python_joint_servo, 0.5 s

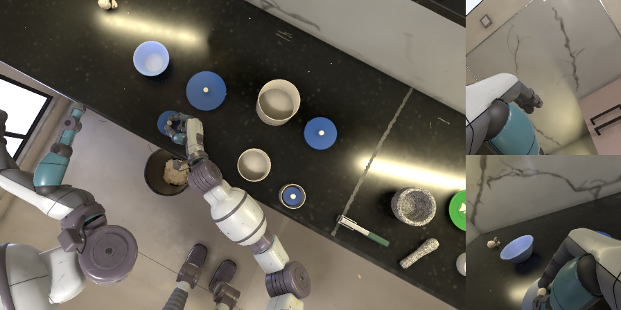R joints 60 0 -65 90 12 -45 93, 638 420 66, -5 83 -56, 100 6 0, 3, tips 21 40 153, 24 73 155, 9 54 82. L joints 25 141 15 139 -116 106 31, 516 464 662, 85 52 -6, 52 -85 10, 119, tips 21 13 152, 30 -130 154, 6 -130 154. Torso joints 490. Camera 589 143 1158, 5 3 -100, 48 -87 0
right.servo_j([1.045, 0.007, -1.134, 1.568, 0.216, -0.783, 1.625])
right.gripper.move(0.003)
right.move_thumb(0.021, 0.040, 0.153)
right.move_index(0.024, 0.073, 0.155)
right.move_middle(0.009, 0.054, 0.082)
left.servo_j([0.435, 2.459, 0.261, 2.419, -2.032, 1.843, 0.548])
left.gripper.move(0.119)
left.move_thumb(0.021, 0.013, 0.152)
left.move_index(0.030, -0.130, 0.154)
left.move_middle(0.006, -0.130, 0.154)
torso.move(0.490)

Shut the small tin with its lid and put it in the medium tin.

right.servo_j([1.058, 0.215, -1.083, 1.828, 0.327, -0.874, 1.618])
right.gripper.move(0.000)
right.move_thumb(0.023, 0.049, 0.151)
right.move_index(0.026, 0.064, 0.152)
right.move_middle(0.009, 0.055, 0.079)
left.servo_j([0.434, 2.459, 0.262, 2.420, -2.030, 1.843, 0.549])
